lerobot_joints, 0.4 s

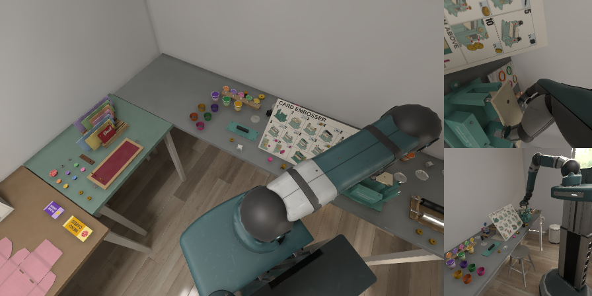R joints 92 64 93 -27 -47, 29 -643 1036, -45 -32 -84, 56 -83 1, 34, tips 15 12 124, 15 78 125, 6 45 63. Torso joints 935. Base. Head -28 58. Camera 1 140 1873, 47 -25 -85, -47 -88 0
{"j1.pos": 91.5, "j2.pos": 64.5, "j3.pos": 93.4, "j4.pos": -26.6, "j5.pos": -46.6, "grip.pos": 36, "thumb_x.pos": 15.2, "thumb_y.pos": 12.2, "thumb_z.pos": 124.4, "index_x.pos": 15.3, "index_y.pos": 77.7, "index_z.pos": 125.5, "middle_x.pos": 6.4, "middle_y.pos": 44.9, "middle_z.pos": 62.7, "t1.pos": 935.4, "forward.pos": 0.0, "left.pos": 0.0, "turn_left.pos": 0.0, "pan.pos": -28.0, "tilt.pos": 58.1}

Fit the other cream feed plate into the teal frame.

{"j1.pos": 93.3, "j2.pos": 65.5, "j3.pos": 93.0, "j4.pos": -27.4, "j5.pos": -47.3, "grip.pos": 20, "thumb_x.pos": 15.6, "thumb_y.pos": 29.1, "thumb_z.pos": 122.5, "index_x.pos": 17.4, "index_y.pos": 60.8, "index_z.pos": 122.5, "middle_x.pos": 6.4, "middle_y.pos": 44.9, "middle_z.pos": 62.6, "t1.pos": 935.4, "forward.pos": 0.1, "left.pos": 0.0, "turn_left.pos": 0.0, "pan.pos": -28.0, "tilt.pos": 58.1}
